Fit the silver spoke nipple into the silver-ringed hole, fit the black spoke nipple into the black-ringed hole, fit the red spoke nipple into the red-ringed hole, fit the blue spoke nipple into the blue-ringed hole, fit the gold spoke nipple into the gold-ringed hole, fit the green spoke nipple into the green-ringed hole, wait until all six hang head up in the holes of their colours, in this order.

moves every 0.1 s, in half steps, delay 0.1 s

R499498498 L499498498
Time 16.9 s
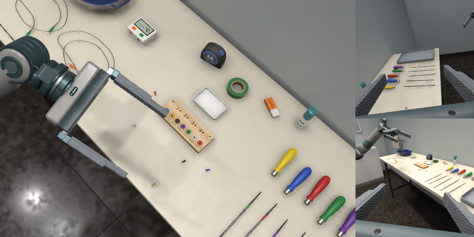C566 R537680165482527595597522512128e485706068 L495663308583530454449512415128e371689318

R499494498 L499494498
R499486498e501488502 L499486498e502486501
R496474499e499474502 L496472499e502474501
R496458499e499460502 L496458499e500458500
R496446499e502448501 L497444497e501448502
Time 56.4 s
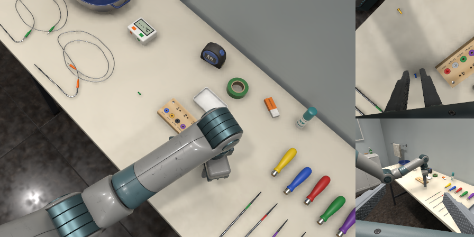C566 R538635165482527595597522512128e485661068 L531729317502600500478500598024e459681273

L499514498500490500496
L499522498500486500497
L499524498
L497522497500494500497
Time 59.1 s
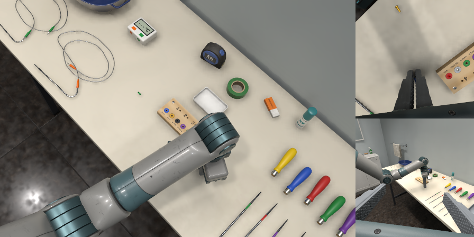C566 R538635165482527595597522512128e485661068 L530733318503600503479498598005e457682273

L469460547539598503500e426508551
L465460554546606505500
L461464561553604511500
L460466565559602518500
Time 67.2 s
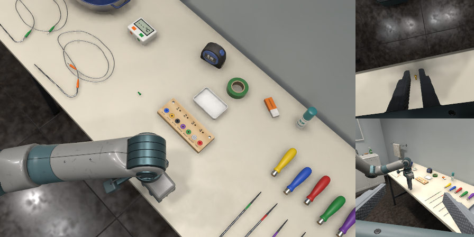C566 R538635165482527595597522512128e485661068 L496732304501600502434500575017e411681296

L499514498501500498497
L499508498
hold
hold
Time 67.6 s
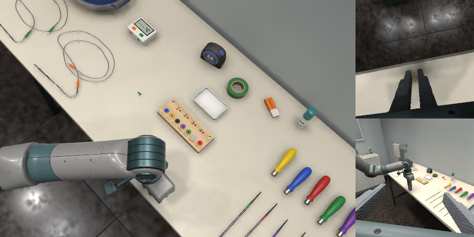C566 R538635165482527595597522512128e485661068 L496734304502600502433500575014e411681297

L499500498500500500497
hold
L499500498500500500497
hold
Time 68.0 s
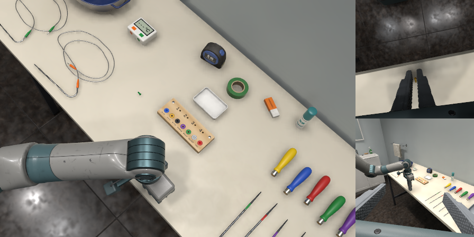C566 R537635165482527595597522512128e485661068 L496734304502600502434500575006e411681297

L498500499500500500497
hold
hold
hold
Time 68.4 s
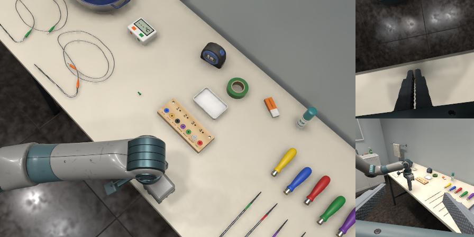C566 R537635165482527595597522512128e485661068 L496734304502600502434500575004e411681297

L500492506501490498500
L502484515499476496508e499490510
L507474525500446485500e488496505
L509466534499416477500e477512485
L512464543495396467500
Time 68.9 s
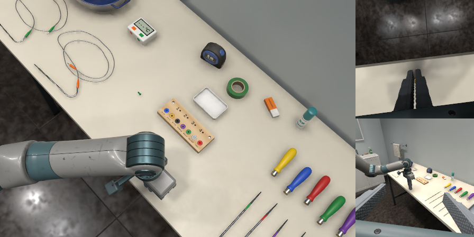C566 R538635165482527595597522512128e485661068 L497732307505600502422503562005e409681297

L514464552491388460500
L515466561488386457500
L516470565483388453500
L519472570478390448500
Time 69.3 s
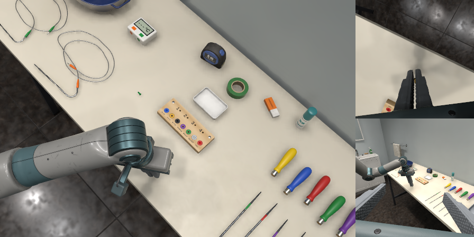C566 R537635165482527595597522512128e485661068 L500727315525597506403524505005e405689286

L520472575473394444500
L519474578466398440500
L520478581460404436500
L522482582455410433500
